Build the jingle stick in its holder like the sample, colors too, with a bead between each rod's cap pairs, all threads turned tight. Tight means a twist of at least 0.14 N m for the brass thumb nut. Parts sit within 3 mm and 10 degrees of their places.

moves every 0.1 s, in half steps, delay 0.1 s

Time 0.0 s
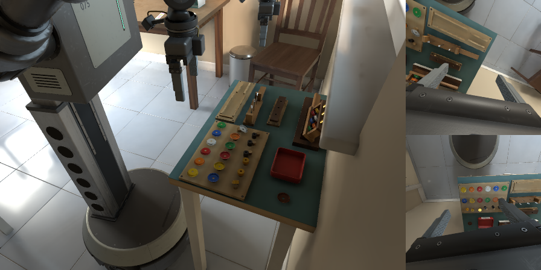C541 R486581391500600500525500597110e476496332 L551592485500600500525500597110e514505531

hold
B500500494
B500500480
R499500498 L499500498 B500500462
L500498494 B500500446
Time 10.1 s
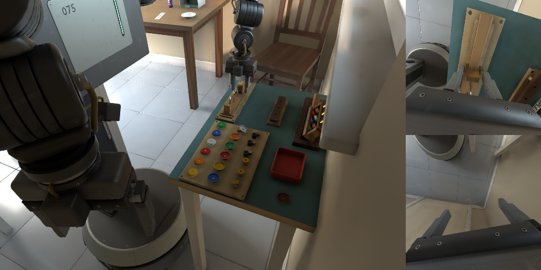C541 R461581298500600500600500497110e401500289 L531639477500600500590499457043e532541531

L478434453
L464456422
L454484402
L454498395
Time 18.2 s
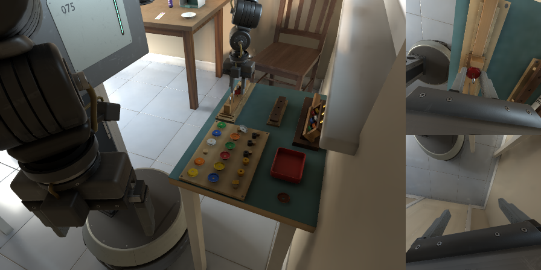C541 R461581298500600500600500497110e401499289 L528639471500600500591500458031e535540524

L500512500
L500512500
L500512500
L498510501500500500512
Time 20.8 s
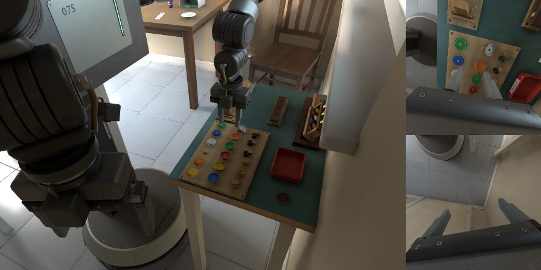C541 R461581298500600500600500497110e401499289 L513631407499600500590500457043e537535453

L479526405
L485532431
L491530459
L496520484
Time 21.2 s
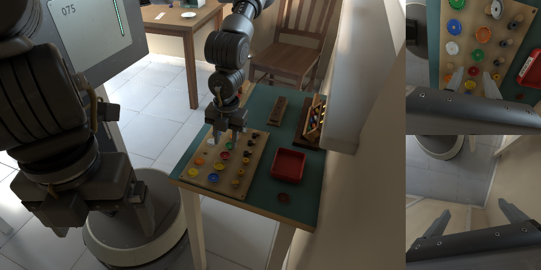C541 R461581297500600500600500497110e401499289 L509636391499600500590501457043e532540440

L499508496
hold
hold
hold
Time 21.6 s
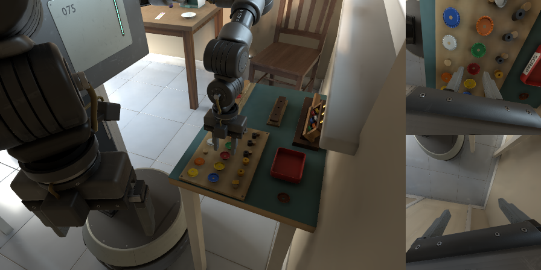C541 R461581298500600500600500497110e401499289 L509638390500600500590500457043e532541439

L500510500
L501522502
L501528502
L501526502
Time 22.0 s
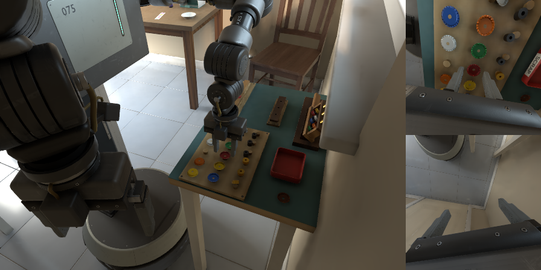C541 R461581298500600500600500497110e401500289 L509641390500600500590500457043e531544439

L502516499499500498500
L500508500
hold
L498500501500500500460
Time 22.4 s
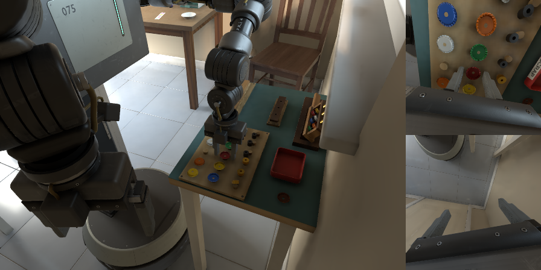C541 R461581298500600500600500497110e401499289 L509643390500600499590500457043e531545439

L500500500500500500460
L500500500500500500460
L500500500500500500466
hold
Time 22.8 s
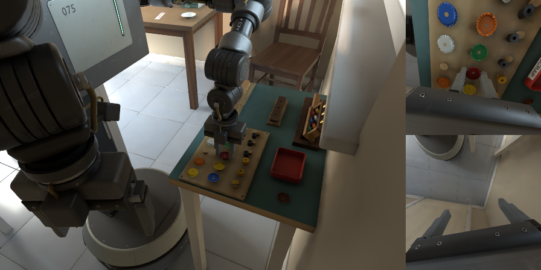C541 R461581298500600500600500497110e401499289 L509643390500600500590500457031e531545439

hold
L501482504e503480501
L502464512
L510448539
L516446571
L522454599
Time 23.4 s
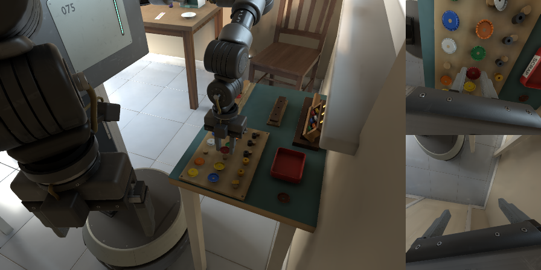C541 R461581297500600500600500497110e401499289 L510638392501600499590499457031e533540441

L525468612
L525480619e534476613
L526484621e527480616
L526486621e520480623
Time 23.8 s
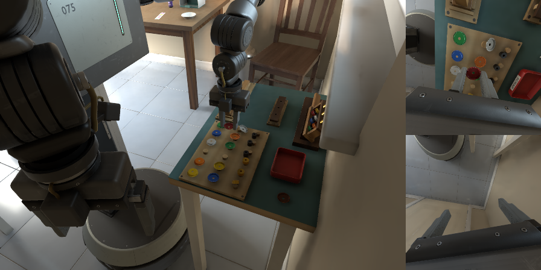C541 R461581298500600500600500497110e402499289 L515630416500600499590499457031e541533467

L526488621e510488624
L527488622e503488627
L527488622
L528486620
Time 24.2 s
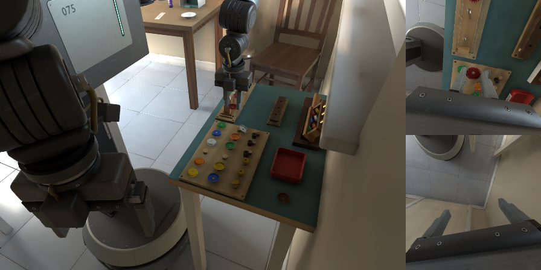C541 R461581298500600500600500497110e401499289 L521628439500600499590499457031e543531492

L526490621
L527492616
L523500607
L518510581
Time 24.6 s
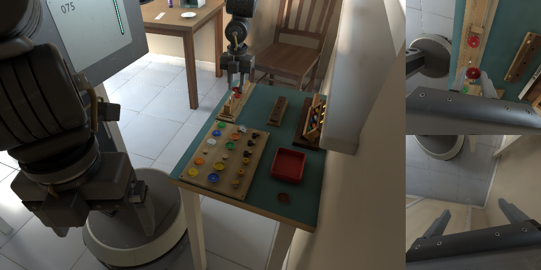C541 R461581298500600500600500497110e401499289 L526626462500600499590499457031e537532519

L511518551
L507516523
hold
hold
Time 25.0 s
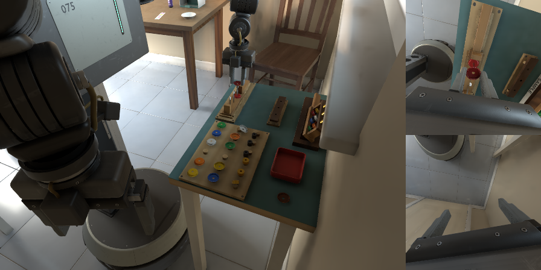C541 R461581298500600500600500497110e401499289 L528629471500600499590500457031e534534526

hold
hold
hold
L500502500501498502500
L500504500
